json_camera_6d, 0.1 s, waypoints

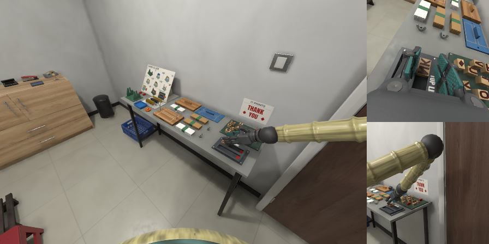R 282 101 821, -60 16 79, 66 -47 59, 43. Base. Camera 641, 0 -79 -61
{"arm": {"position": [0.282, 0.101, 0.821], "rotation": [-0.463, -0.869, -0.174, 0.655, -0.468, 0.593], "gripper": 0.043}, "base": [0.000, 0.000, 0.000]}

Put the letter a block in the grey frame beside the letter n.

{"arm": {"position": [0.346, 0.059, 0.834], "rotation": [-0.465, -0.868, -0.173, 0.660, -0.470, 0.587], "gripper": 0.045}, "base": [0.000, 0.000, 0.000]}
